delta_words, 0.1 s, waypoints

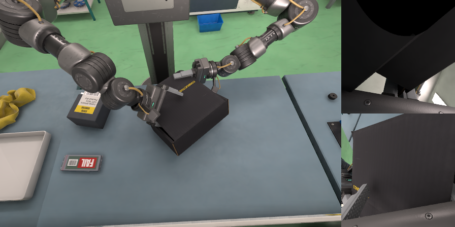R -17 511 294, 69 70 16, -37 53 -76, 108. L -3 503 435, -97 -2 -24, 4 -99 -11, 4. Base. Camera 614, -5 88 48, 100 5 0

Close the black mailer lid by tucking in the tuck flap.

R right 7 down 2 away 8 tipnear 3 ccw 4 close 2 L left 2 down 11 near 4 tipnear 2 cw 1 tipright 1 close 4 B500500500
